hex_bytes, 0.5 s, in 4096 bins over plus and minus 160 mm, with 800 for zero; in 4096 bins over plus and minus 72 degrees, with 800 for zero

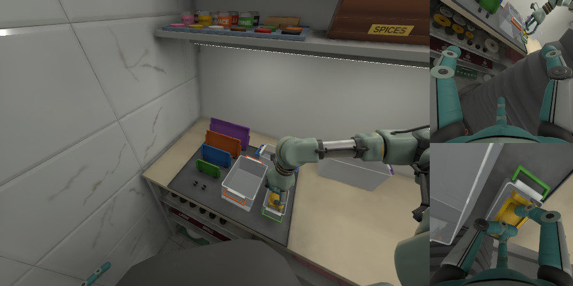R 230 563 329, 0 100 0, 89 0 -46, 43, tips 0 21 120, 27 20 143, -27 20 143. L -242 526 37, 69 32 64, 44 -90 -2, 142, tips 0 82 147, 71 -41 147, -71 -41 147. Base. Camera 639, 0 67 74, 100 0 0

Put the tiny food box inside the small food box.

8038068AC8008008007DF800800800800800800800800800800800800800800800000800800800800800800800800800800800800
